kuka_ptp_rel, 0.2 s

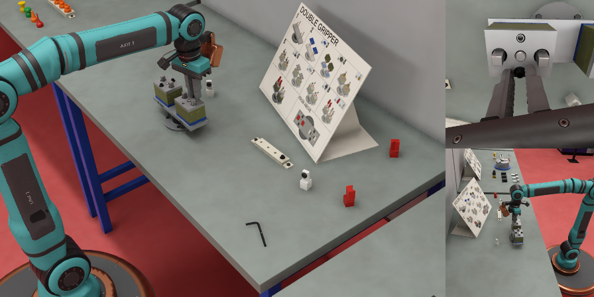R joints -3 -8 105 0 82 -11, 578 22 124, 0 0 -100, -24 97 0, 15. Base. Camera -164 -1333 1119, 41 67 -62, 82 -57 -8

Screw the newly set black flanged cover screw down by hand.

PTP_REL {A1 0.05, A2 0.00, A3 0.02, A4 0.01, A5 -0.04, A6 -24.07}
